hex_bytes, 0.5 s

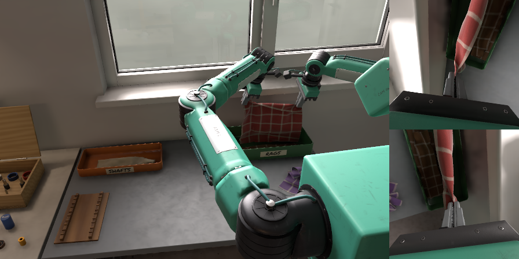R 394 611 1162, -11 93 35, -8 -35 93, 2. L 172 586 1152, -20 92 34, 6 35 -93, 2. Base. Camera 829, -2 52 85, 100 4 0

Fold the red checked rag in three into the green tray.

7E65D18E78267F97FFF6182FA6D8D377580181AFAA800800800
